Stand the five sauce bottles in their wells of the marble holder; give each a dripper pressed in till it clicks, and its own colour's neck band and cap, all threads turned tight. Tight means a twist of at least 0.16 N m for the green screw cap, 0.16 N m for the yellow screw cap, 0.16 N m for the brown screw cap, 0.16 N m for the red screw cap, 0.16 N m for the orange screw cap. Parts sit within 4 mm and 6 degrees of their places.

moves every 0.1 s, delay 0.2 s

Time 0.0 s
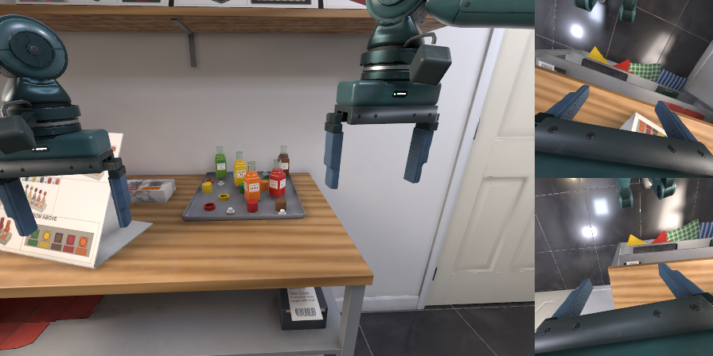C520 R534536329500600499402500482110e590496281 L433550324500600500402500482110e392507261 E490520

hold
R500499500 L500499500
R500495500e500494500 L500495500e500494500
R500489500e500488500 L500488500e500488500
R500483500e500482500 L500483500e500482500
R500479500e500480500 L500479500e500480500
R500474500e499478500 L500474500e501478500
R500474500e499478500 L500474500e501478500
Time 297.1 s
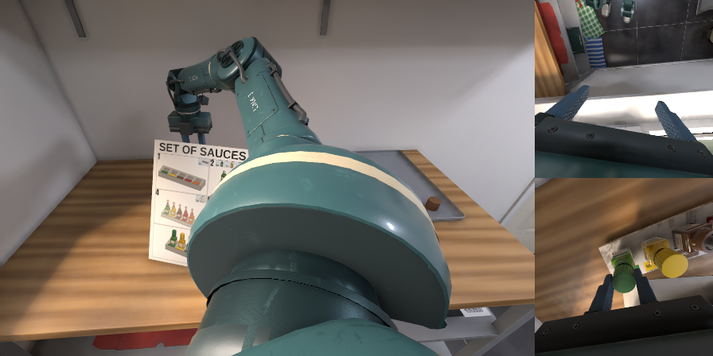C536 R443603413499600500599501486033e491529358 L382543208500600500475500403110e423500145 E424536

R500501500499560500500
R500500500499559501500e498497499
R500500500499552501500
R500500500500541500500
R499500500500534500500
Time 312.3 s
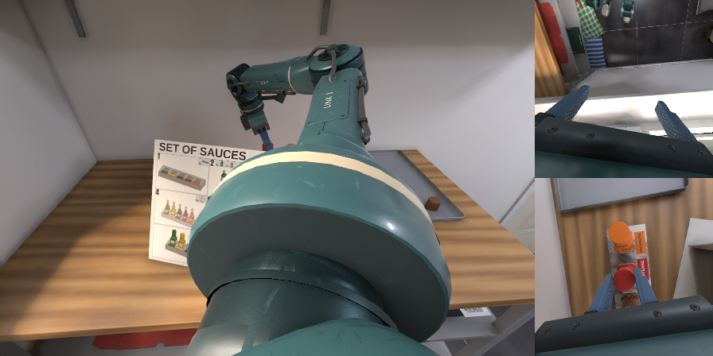C536 R500598417534594506518500402037e528531357 L382543208500600500475500403110e423500145 E424536

R500500500500499500500
R499504501498483505500
R498509501496462512500
R498508500493448515500
R498504499490445514500
R498501499488444510500
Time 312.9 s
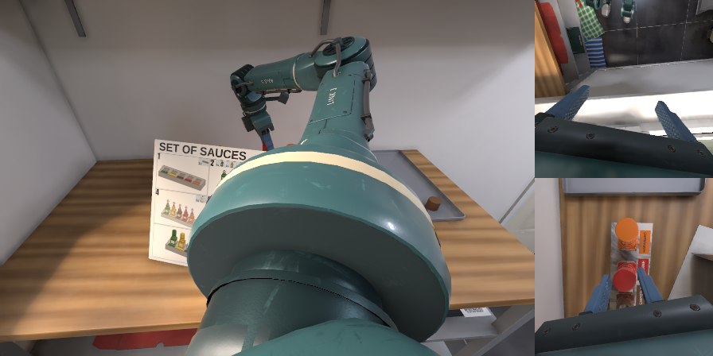C536 R500600417525596511541499409044e531527355 L382543208500600500475500403110e423500145 E424536

R498501500488443506500
R499501499491441503500
R500501499496440501500e502511502
R500500499499439499500
R500500500501439499500
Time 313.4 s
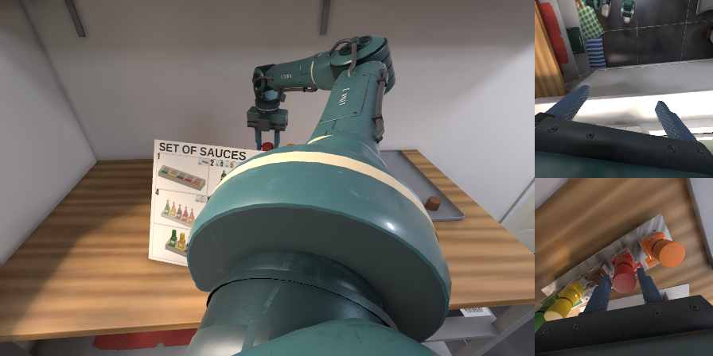C536 R499602417500600501599500486044e536528354 L382543208500600500475500403110e423500145 E424536

R500500500501439499500
R500500500501439499500
R500500500500440499500
R500500500500439499500
R500500500500439500500
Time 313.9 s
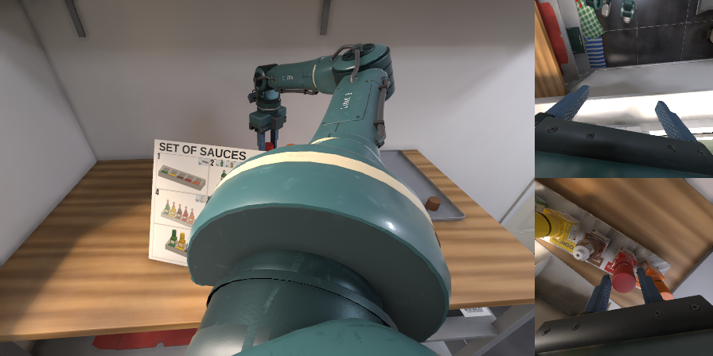C536 R499601417500600501559499581044e537530354 L382543208500600500475500403110e423500145 E424536

R500500500500440500500e502505500
R500500500501440499500
R500500500501440499500
R500500500501439499500
R500500500500440499500
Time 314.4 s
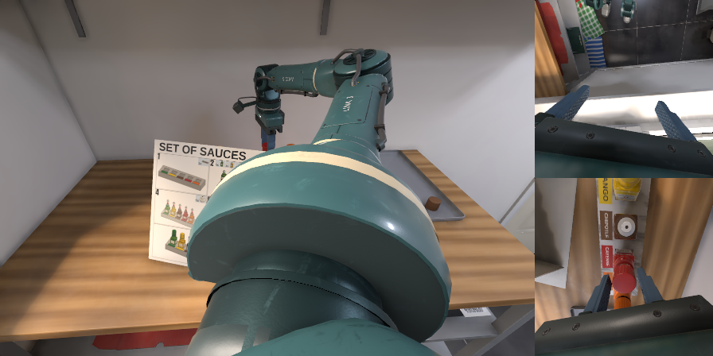C536 R499602417500600500456500590044e538532354 L382543208500600500475500403110e423500145 E424536

R500500500500439499500e501504500
R500500500500440500500
R500500500500445500500
R500500500500455499484
R500500500501471499500
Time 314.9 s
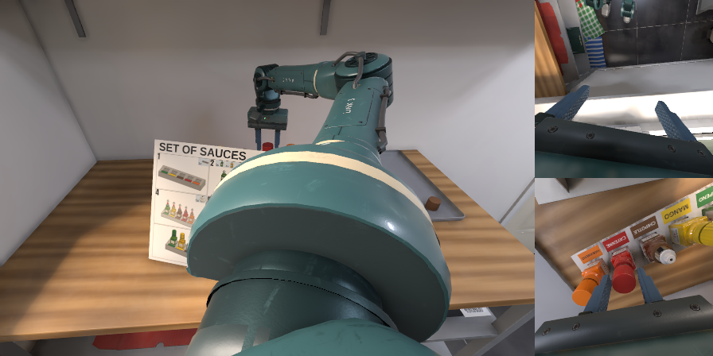C536 R499602417500600500400500503044e538534354 L382543208500600500475500403110e423500145 E424536

R500500500500486500500
hold
R500500500500500500500
R500500500500516500500
R500500500500539500490e500500500
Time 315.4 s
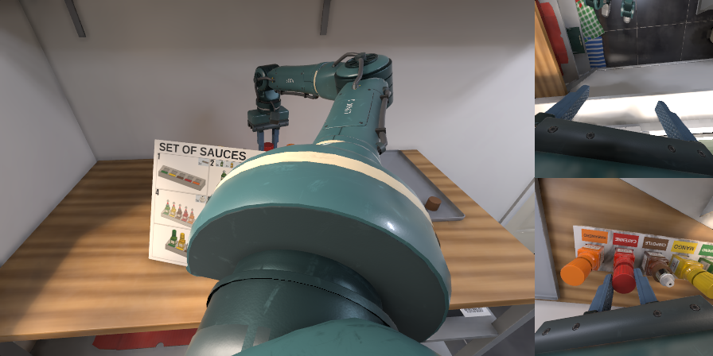C536 R499602417500600500409500458034e538534354 L382543208500600500475500403110e423500145 E424536

R500500500500556501500
R500500500499560501500
R500500500499561501500
R500500500499562501500e500501500
R500500500500561501500
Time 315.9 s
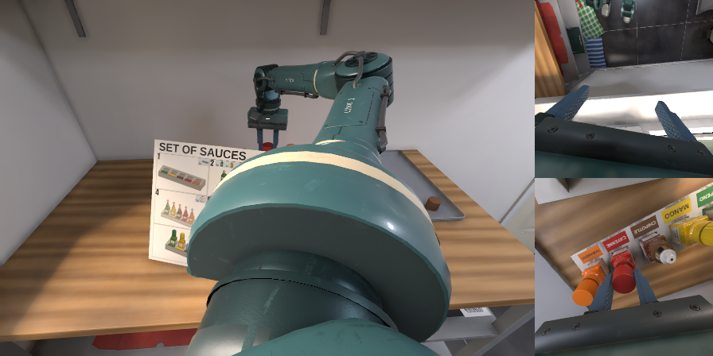C536 R499602417500600500403500525034e538533354 L382543208500600500475500403110e423500145 E424536

R500500500500561501500
R500500500500561501500
R499500500500562502500
R499500500500561502500
R499500500500561501500
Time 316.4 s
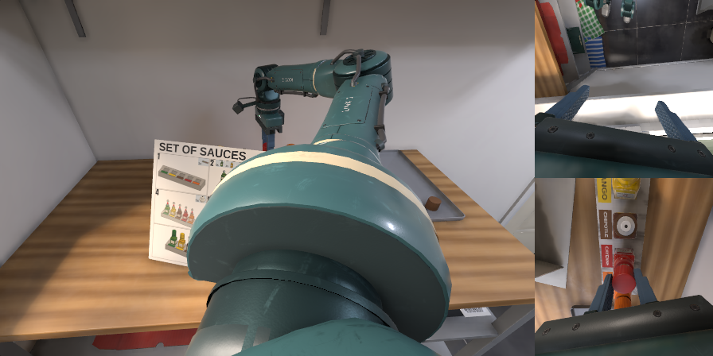C536 R499602417501600500477500597033e537532354 L382543208500600500475500403110e423500145 E424536

R500500500500561501500
R500500500500561501500e501499499
R500500500500561501500
R499500500500562501500
R499500500500562501500
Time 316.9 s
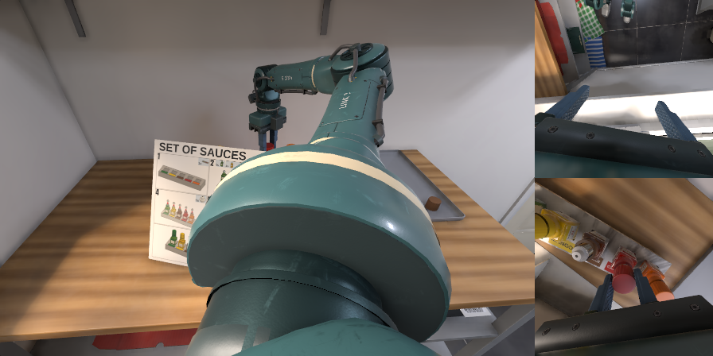C536 R499602416501600500576500565033e537530354 L382543208500600500475500403110e423500145 E424536

R499500500500561501500
R500500500500560501500
R500500501500561501500e499498500
R500500501500561501500
R500500501500561501500
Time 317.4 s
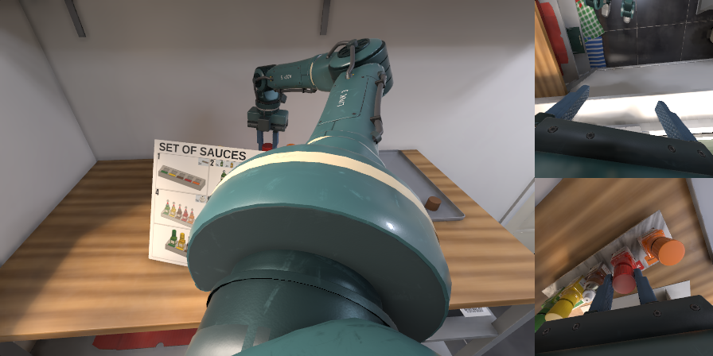C536 R499602416501600500593499463033e535528354 L382543208500600500475500403110e423500145 E424536

R499500500500561501500
R499500500500561501500
R499500500500562501500e499496499
R500500500500562501500
R500500500500555501500
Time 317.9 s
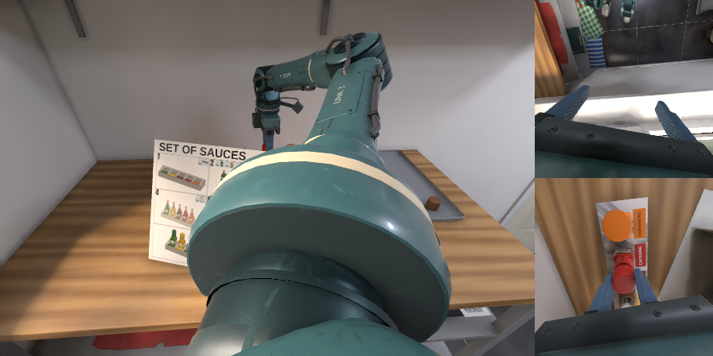C536 R499602416500600500510500401033e534526354 L382543208500600500475500403110e423500145 E424536

R499500500500545501500
R499500501500530500500
R499500501500514500500
hold
R500500500
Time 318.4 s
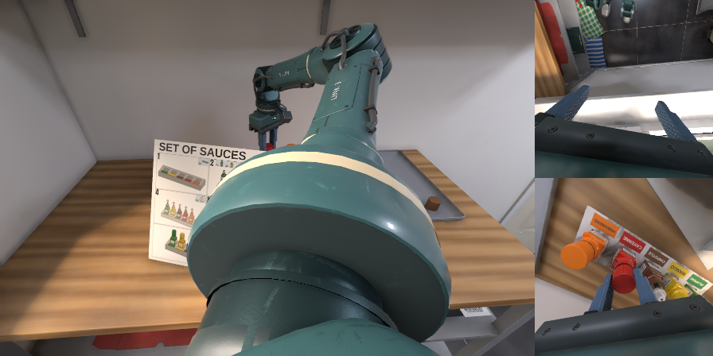C536 R499602416500600500430500428033e533524354 L382543208500600500475500403110e423500145 E424536

R500500500501499501511
hold
R500500500500500500500
hold
hold
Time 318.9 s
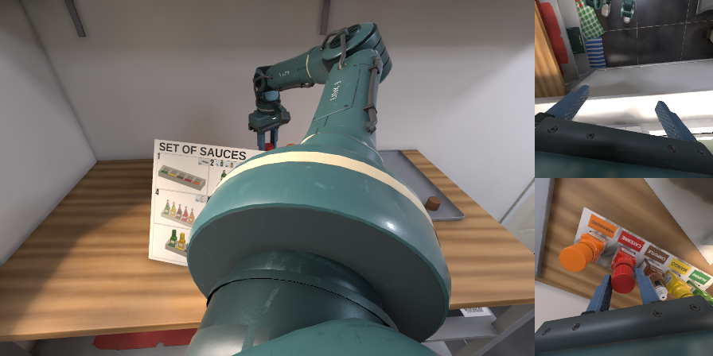C536 R499602417500600500428500430043e533524354 L382543208500600500475500403110e423500145 E424536

R500500500500485500500
R500500500501461500500
R500500500501445500500
R500500500501440499500e505508501
R500500500500439499500
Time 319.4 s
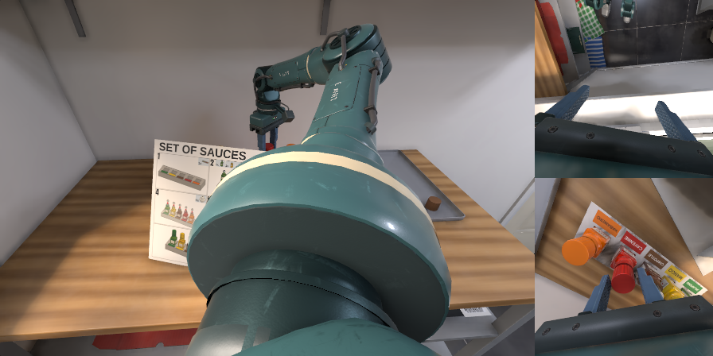C536 R499602417500600500447500415044e533524354 L382543208500600500475500403110e423500145 E424536

R500500500500439499500
R501500500501439499500
R500500500501439499500
R500500500501439499500
R500500500500439500500
